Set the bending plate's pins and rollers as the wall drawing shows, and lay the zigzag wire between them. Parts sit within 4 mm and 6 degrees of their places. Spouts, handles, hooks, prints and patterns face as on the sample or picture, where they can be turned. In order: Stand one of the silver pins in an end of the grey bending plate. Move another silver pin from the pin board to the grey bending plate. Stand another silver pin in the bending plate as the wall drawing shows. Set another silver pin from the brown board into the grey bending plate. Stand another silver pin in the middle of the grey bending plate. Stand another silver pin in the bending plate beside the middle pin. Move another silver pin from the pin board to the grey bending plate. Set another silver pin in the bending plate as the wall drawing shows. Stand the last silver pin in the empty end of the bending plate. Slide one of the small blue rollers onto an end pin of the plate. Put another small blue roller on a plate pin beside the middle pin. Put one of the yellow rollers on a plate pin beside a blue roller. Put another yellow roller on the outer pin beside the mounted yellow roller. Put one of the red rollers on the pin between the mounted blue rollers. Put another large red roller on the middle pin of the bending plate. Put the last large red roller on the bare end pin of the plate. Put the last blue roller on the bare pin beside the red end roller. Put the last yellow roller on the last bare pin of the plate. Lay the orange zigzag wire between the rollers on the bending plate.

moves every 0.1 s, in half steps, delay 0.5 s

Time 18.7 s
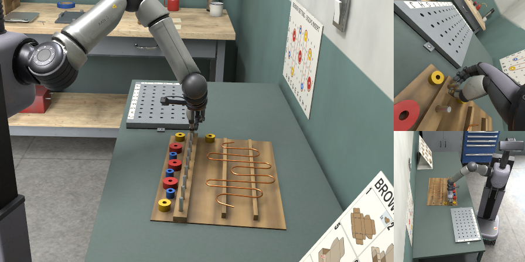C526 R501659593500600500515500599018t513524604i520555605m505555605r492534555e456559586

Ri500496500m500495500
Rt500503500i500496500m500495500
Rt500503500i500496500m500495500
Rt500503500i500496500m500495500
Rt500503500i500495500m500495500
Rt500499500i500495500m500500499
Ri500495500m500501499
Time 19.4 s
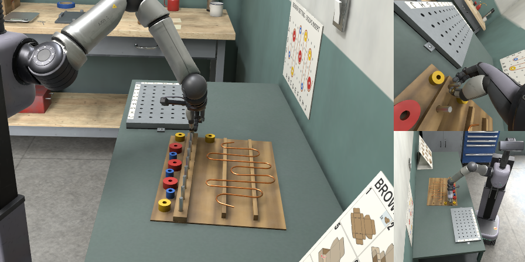C526 R501660593500600500515500599011t513527604i520551605m505550605r492534555e456559586

Rt500505499i500499499m500497499
Rt500507498r500500498
Rt500506499
Rr500500498
Ri499498499r500500498
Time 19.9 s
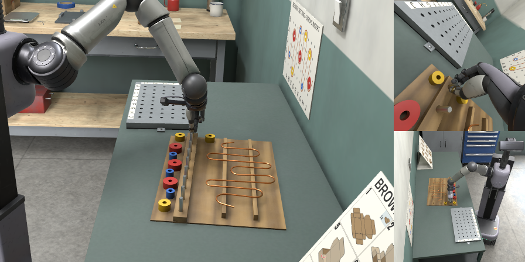C526 R501659593500600500515500599004t513528605i520546606m505545606r492534555e456559586

R498498500
R500494500
R498480500
R498462502
R492448517
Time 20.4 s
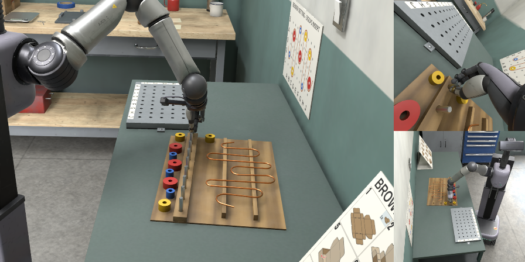C526 R501659593500600500515500599003t513530604i520546605m506545606r492534553e456559586

R483444540i500499500m499496498r500501499
R473452571500498500500
R464468600500494500500
R458482618500492500500
R454492627500490500500
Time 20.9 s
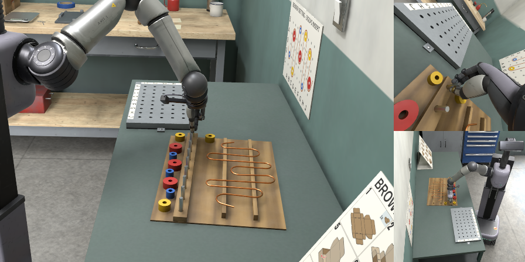C526 R501657593500600500515500599003t513529605i520546605m506545606r492534552e455558586

R454496629500490500500
R454498629500490500500
R454498631500488500500
R452498631500488500500
R452498631500488500500
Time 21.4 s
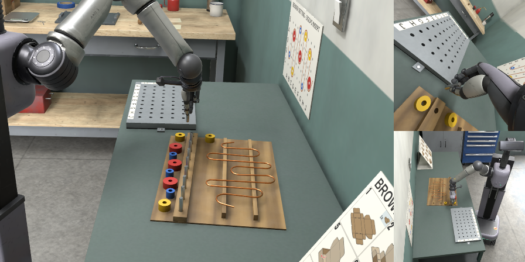C526 R497649605500600500513500599003t513530605i520546605m505544606r492535551e444553592

R452498629502490500500
R452498629502490500500
R452498629502490500500
R452498629500490500500
R452498629500490498500
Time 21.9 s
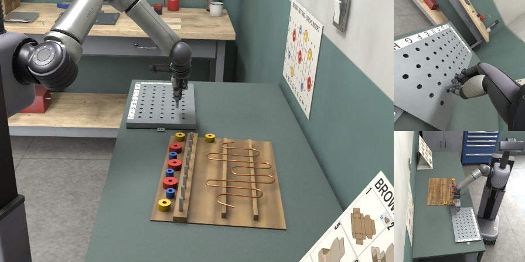C526 R487649634500600500505500600003t513530605i520546605m505544606r492535551e434556601

R452498629502490500500
R455498625502490500500
R458502618502490500500
R461506604502492498500
R467512587502494500500i499498499
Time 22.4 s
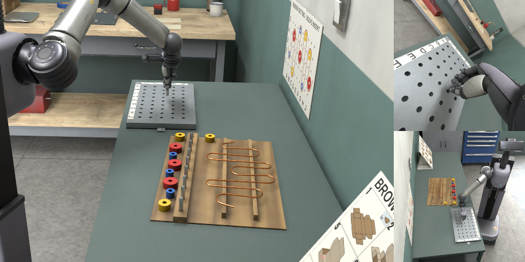C526 R478649661500600500497500600003t513530605i520546605m505544606r492535551e427563609

R471516569
R480520548500498500500
R486522529
R494516513
hold
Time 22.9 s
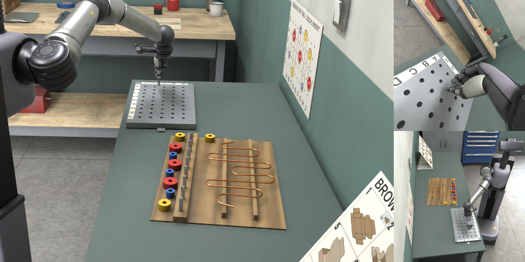C526 R469649686500600500490500600003t513530605i520546605m505544606r492535551e425576615

hold
hold
hold
hold
hold
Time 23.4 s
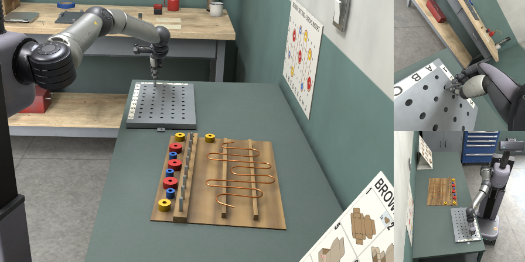C526 R465653696500600499489500599003t513530605i520546605m505544605r492535551e427586617

R496496498
hold
R494496499
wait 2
R498498498
hold
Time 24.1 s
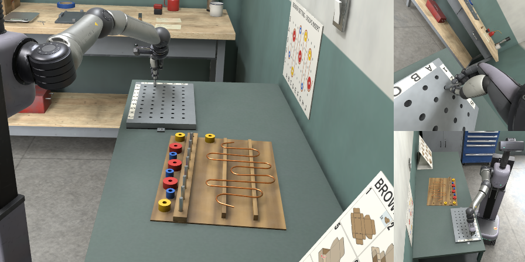C526 R465654696500600500489500599003t513530605i520546605m505544605r492535551e427586617

Rt499505498r500500499
hold
hold
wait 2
R498498500
R500498502
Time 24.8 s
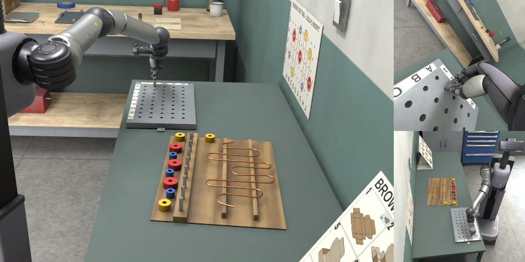C526 R464654696500600500489500599003t513530605i520546605m505544605r492535551e427586617

R502500502
R500504502
R498508500
R498510500
R498510498
R498510498
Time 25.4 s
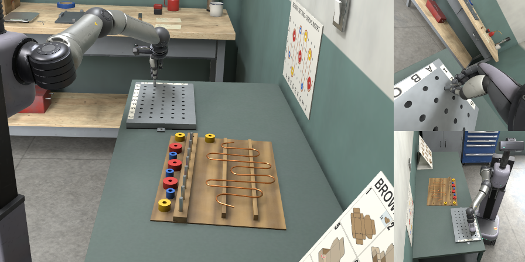C526 R464654696500600500489500599003t513530604i520546605m505544605r492535550e427586617

R498510498
R498510500
R498510500
R496510500
R498508498t498504499
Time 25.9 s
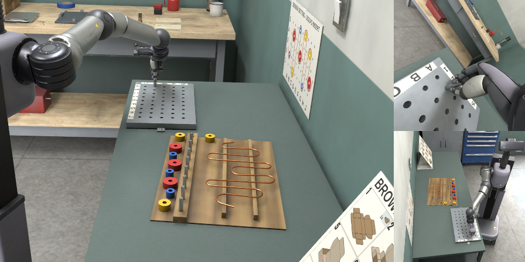C526 R465656696500600500489500599003t513530604i520546605m505544605r492535550e428588617

hold
R498502498
hold
hold
hold
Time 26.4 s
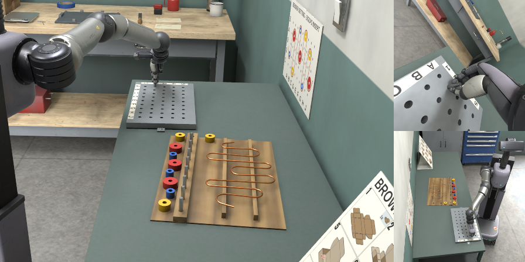C526 R465658696500600500489500599003t513530604i520546605m505544605r492535550e428590618

Rt500503499i500499500m500498499
Rt500501500m500499500
R498500500t500499500i500501500m500501500
Rt500498500i500502500m500502500
R498498498t500497500i500504500m500504500
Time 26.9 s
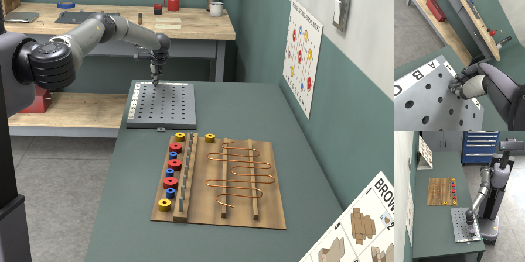C526 R465659696500600500489500599003t512529604i520546605m505544605r492535550e429590618

R498494498t500496500i500505500m500505500
R496486498t500493500i500509500m500512500r500499502
R496468500t500495500i500508500m500510500r500499504
R499452494t501497500r500499504
R506440470r500500503
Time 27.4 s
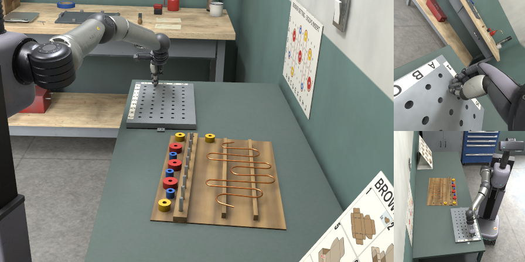C526 R465659697500600500489500599006t512528604i520547605m505546606r492535550e429591618

R515440439r500500502
R526454404500502500500
R533470379500504500500
R535486363500504500500
R538494355500504500500
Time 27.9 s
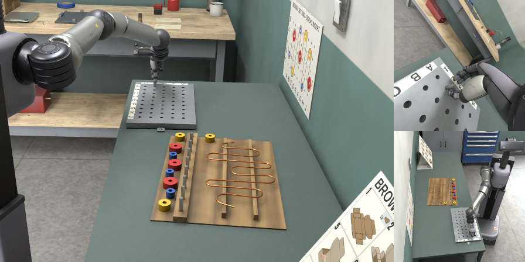C526 R465655696500600500489500599023t512522604i520557605m505558606r492534554e428588617

R538498353500504500500
R538498353498506500500
R538498353498506500500
R538498353498506500500
R538498355
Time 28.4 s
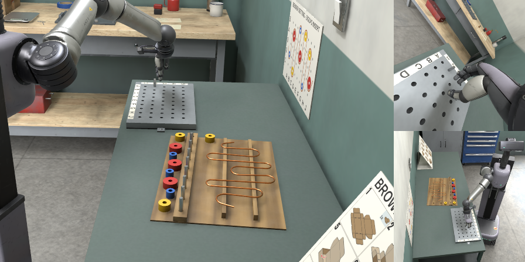C526 R472647676500600501491499600024t513521604i520557605m505558606r492534555e424571613

R538500355500504500500
R540500356500506500500
R540500356
R538498355498506500500
R538498355498506500500
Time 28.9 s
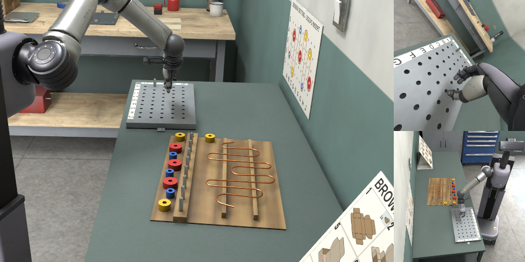C526 R480647646500600500494500600024t513521604i520557605m505558606r492534555e428559605

R537498357
R537500359500504500500
R536502369500504500500
R533504381
R526510402498504500500
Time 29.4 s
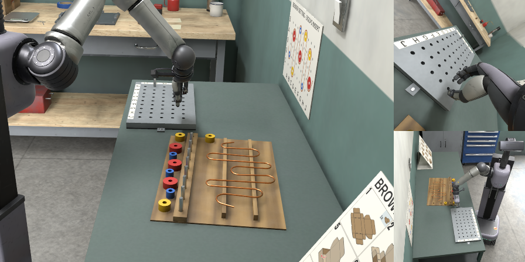C526 R489647617500600501498499600024t513521604i520557605m505558606r492534555e438553597

R520514422
R512518447
R506520466
R502514484
R501508494500500500500
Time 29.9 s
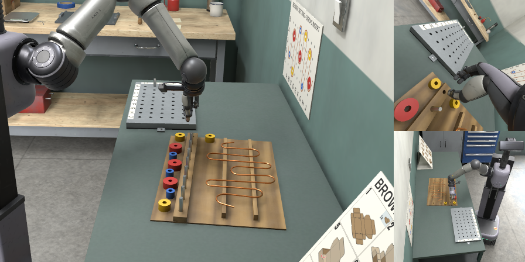C526 R498648590500600501501499600024t513521604i520557605m505558606r492534555e450553586

hold
hold
hold
R498516502t500504500i500496500m500495500
R498534502t500505500m500494499
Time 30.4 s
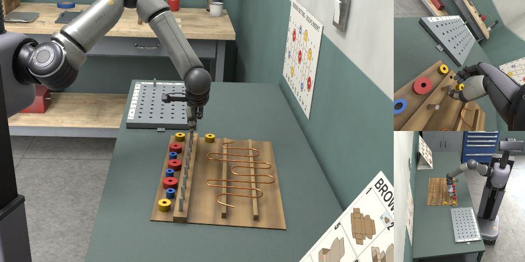C526 R500651580500600500502500600024t513521604i520557605m505558606r492534555e456555582

R498544502t500505500i500495500m500494499
R498540500t500505500i500495500m500494500
R498526500t500504500i500495500
Rt500504500i500495500m500495500
Rt500504500i500495500m500495500
Rt500505500i500495500m500495500
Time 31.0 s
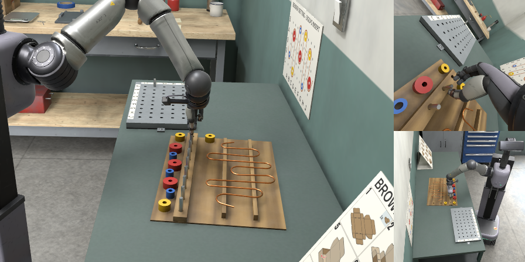C526 R500654581500600500502500600018t513524605i520555605m505554606r492534555e458557582

Rt499500500i500494500
Rt500504499i499498499m500498499
R498496500t500506497m500498498r500500498
R498490500
R498472500t501506498r500500497
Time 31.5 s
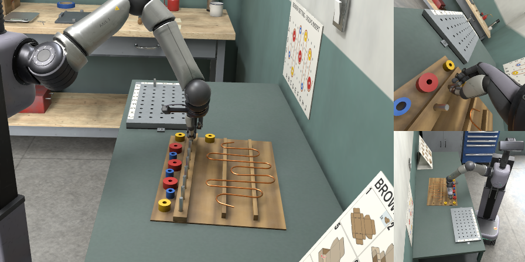C526 R500659581500600500502500600005t513530605i520548606m505547606r492534555e461560581

R497454506i499497499
R494444532
R488444563500502500500t500504499r500501498
R484458599500506500500
R479474624500510500500
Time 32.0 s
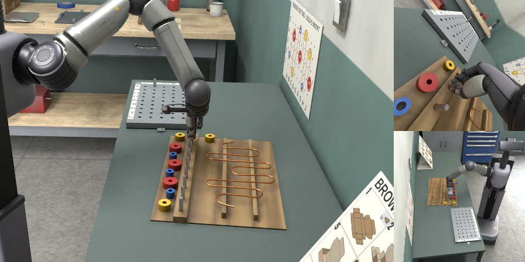C526 R500659581500600500502500600003t513531604i520547606m505545605r492534554e461560581

R477488640500512500500
R476494646500514500500
R474498648500516500500
R474498648500516500500
R474498648500516500500
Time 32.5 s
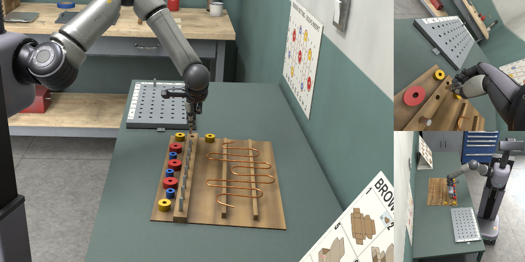C526 R499650589500600500503500600003t513531604i520547606m505546605r492535551e453555586

R474498648502516500500
R474498646502516500500
R474498646502516500500
R474498646500516498500
R474498648500516498500
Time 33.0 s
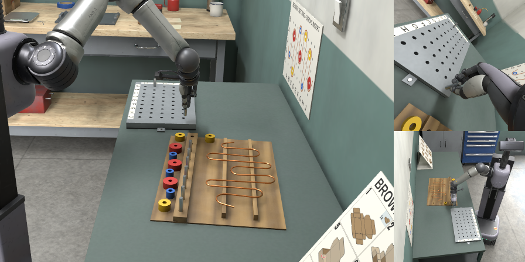C526 R494648618500600500513500599003t513531604i520547606m505545605r492535550e439555598

R474498648502516498500
R476498644502516500500
R478502632502514500500t499504499i500497499
R479506620502512500500
R482512599
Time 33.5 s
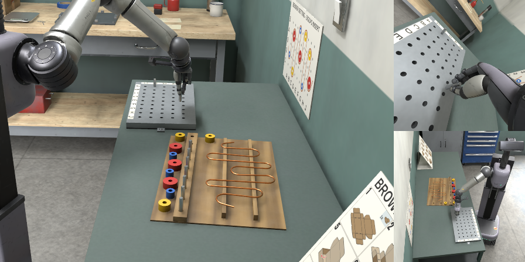C526 R490648648500600499524501597003t513531604i520547606m505545605r492535550e429561607

R485518577
R490522551
R493522527
R497516512
hold
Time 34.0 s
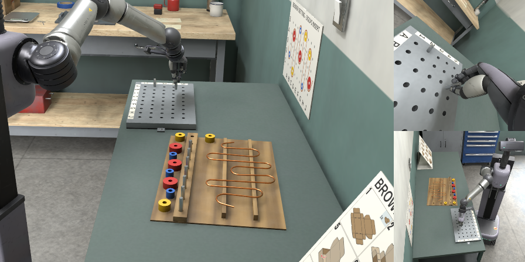C526 R485649676500600499534501594003t513531604i520547606m505545605r492535550e424574615

R498502500500502500500
R496498500
hold
hold
hold
